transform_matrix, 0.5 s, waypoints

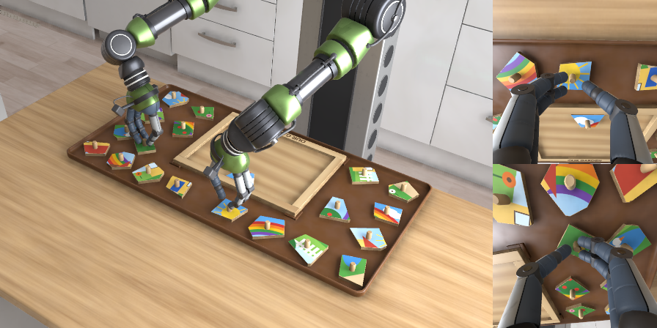R 438 -276 38, 0 0 -100, -11 -99 0, 9, tips 0 -14 146, 12 13 147, -12 13 147. L 522 26 53, 0 0 -100, -9 -100 0, 20, tips 0 19 146, 12 -18 146, -12 -18 147. Base. Camera 1420 594 963, -68 -40 -61, -53 85 4
right matrix: 0.994 -0.111 0.001 0.438 -0.111 -0.994 0.000 -0.276 0.001 0.000 -1.000 0.038; gripper: 0.009; thumb: 0.000 -0.014 0.146; index: 0.012 0.013 0.147; middle: -0.012 0.013 0.147
left matrix: 0.996 -0.093 0.000 0.522 -0.093 -0.996 0.000 0.026 0.000 0.000 -1.000 0.053; gripper: 0.020; thumb: 0.000 0.019 0.146; index: 0.012 -0.018 0.146; middle: -0.012 -0.018 0.147
base: 0.000 0.000 0.000

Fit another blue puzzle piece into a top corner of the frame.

right matrix: 0.994 -0.110 0.013 0.438 -0.110 -0.994 0.002 -0.276 0.012 -0.004 -1.000 0.034; gripper: 0.000; thumb: 0.000 -0.007 0.145; index: 0.012 0.007 0.146; middle: -0.012 0.007 0.146
left matrix: 0.995 -0.101 0.000 0.522 -0.101 -0.995 0.001 0.026 0.000 -0.001 -1.000 0.052; middle: -0.012 -0.017 0.147
